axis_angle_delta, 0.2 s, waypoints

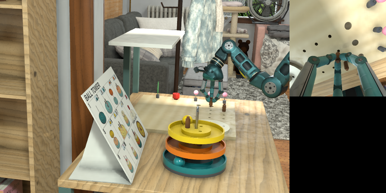R 485 -143 71, 0 0 -100, -85 -53 0, 11, tips 0 -14 152, 12 7 152, -12 7 152. Base. Camera 431 1729 585, 18 -95 -27, -98 -20 3

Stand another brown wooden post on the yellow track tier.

position: 0.7 3.4 1.8; rotation: 0.06 0.12 0.99 6.6; gripper: 0.0; thumb: 0.0 0.8 -0.4; index: -1.0 -0.6 -0.6; middle: 1.1 -0.7 -0.6
base: 0.0 0.0 0.0
